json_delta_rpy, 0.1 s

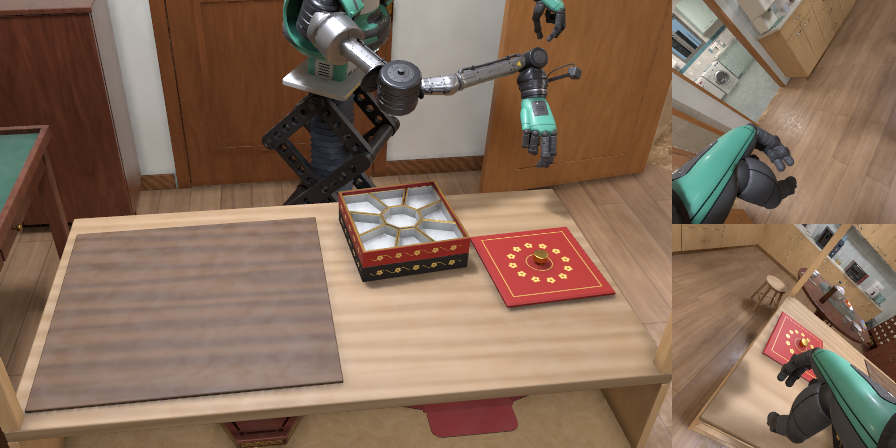R 601 -221 125, 1 0 -100, 48 -88 0, 42, tips 15 18 124, 24 76 125, 6 76 125, -10 40 66, -21 39 59. L 508 310 220, 0 1 -100, -100 0 0, 13, tips 15 -33 124, 24 -60 125, 7 -61 125, -10 -40 66, -22 -39 60. Base. Camera 728 -1725 965, -32 74 -59, 92 40 0

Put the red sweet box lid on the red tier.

{"right": {"position": {"x": 5.0, "y": -22.2, "z": -0.3}, "rotation": {"roll": 0.0, "pitch": 0.0, "yaw": 1.5}, "grip": 0.45}}
